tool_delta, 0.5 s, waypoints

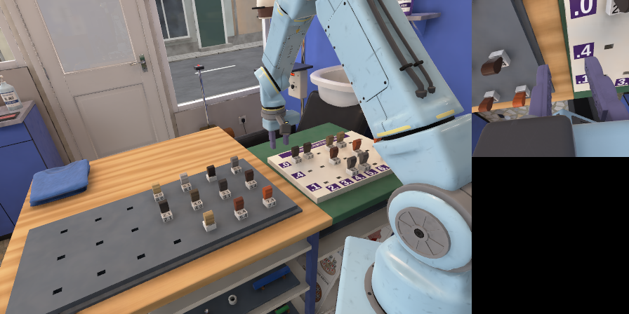R 78 371 737, 0 100 1, 91 0 41, 34. Base. Camera 495, -5 48 88, 99 10 0

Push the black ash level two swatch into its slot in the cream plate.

R483295508501500498500 B500500500
